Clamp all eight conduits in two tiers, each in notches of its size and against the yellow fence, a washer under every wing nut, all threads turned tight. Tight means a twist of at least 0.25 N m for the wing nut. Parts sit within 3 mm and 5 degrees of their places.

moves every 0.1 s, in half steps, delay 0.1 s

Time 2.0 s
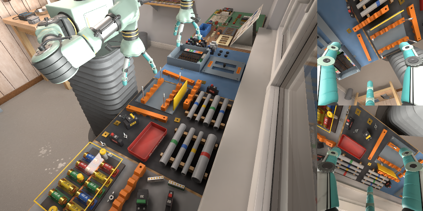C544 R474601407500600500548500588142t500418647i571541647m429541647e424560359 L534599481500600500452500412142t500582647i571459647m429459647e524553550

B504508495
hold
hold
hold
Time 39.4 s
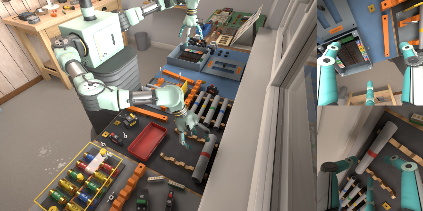C544 R536658353547585475424553538070t500457647i538522647m462522646e438602368 L547620524500600500468500405142t500582647i571459647m429459647e514577585

R506552497
R501522499
hold
hold
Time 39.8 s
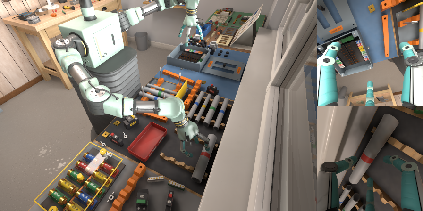C544 R538668352548584474426554540070t500457647i538522647m462522646e439607370 L547620524500600500468500405142t500582647i571459647m429459647e514577585

hold
hold
R511520494500502500500
R524544487
R531560482
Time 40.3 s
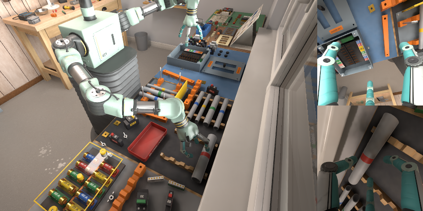C544 R539669351547584474426554540070t500457647i538522647m462522646e442609372 L547620524500600500468500405142t500582647i571459647m429459647e514577585

R531558482
R520538488
R508520494
hold
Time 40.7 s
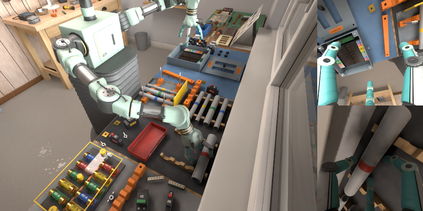C544 R544678349547584474426554541070t500457647i538522647m462522646e448613378 L547620524500600500468500405142t500582647i571459647m429459647e514577585

hold
Ri499500500
hold
Rt500504500i496498500m504498500
Rt500512500i490494500m510494500
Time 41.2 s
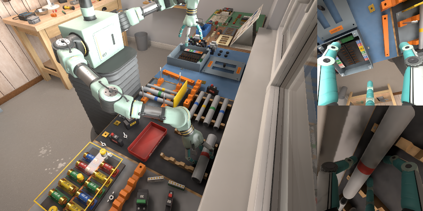C544 R544678349547584473427554541070t500457647i537521646m463521646e448614379 L547620524500600500468500405142t500582647i571459647m429459647e514577585

Rt500512500i490494500m510494500
Ri490494500m510494500
Rt500503499i498499499m502499499
Rt500507497i494496497m506496497
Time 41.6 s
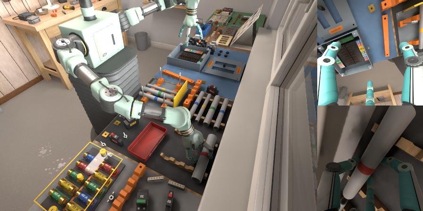C544 R544678349547584473427554541054t500463648i529518647m471518647e448614379 L547620524500600500468500405142t500582647i571459647m429459647e514577585

Rt500512496i489493495m511493495
Rt500513496i489492496m512492496
Rt500514496i490492496
hold
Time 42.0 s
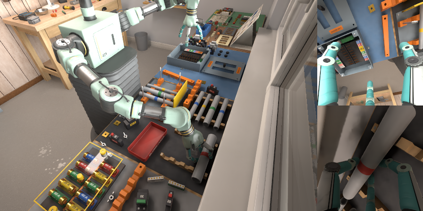C544 R544678349547584473427554541046t500464647i523516644m477517645e448614379 L547620524500600500468500405142t500582647i571459647m429459647e514577585

Ri493493497
hold
R493494502
R485476507
R475454512
R468414516500498500500
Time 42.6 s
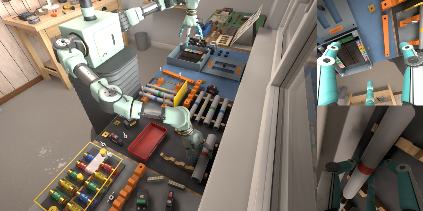C544 R543676349547584473427554541045t500464647i522516644m478517645e446612377 L547620524500600500468500405142t500582647i571459647m429459647e514577585

R468380516500496500500
R475354515499492501500
R482344516500488503500
R482352539499480507500
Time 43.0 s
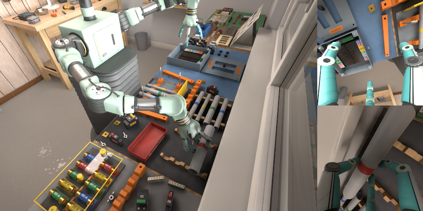C544 R539657351548584474425554538044t500464646i521517644m478517645e440601369 L547620524500600500468500405142t500582647i571459647m429459647e514577585

R479370565499470510500
R469406601496460513500
R463440625496454516500
R457468642495450517500
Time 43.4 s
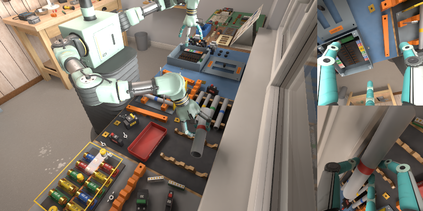C544 R535641364547586481417550523044t500464646i521517644m478517645e437589367 L547620524500600500468500405142t500582647i571459647m429459647e514577585

R457486648495450517500
R457492651496448516500
R457496651497448517500
R456496652497448517500
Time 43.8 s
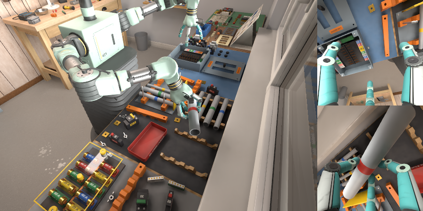C544 R529639387543590491410543498044t500464646i521517644m478517645e437585368 L547620524500600500468500405142t500582647i571459647m429459647e514577585

R456496652496450518500
R457496651495450517500
R459496652495450517500
R459496652496448516500
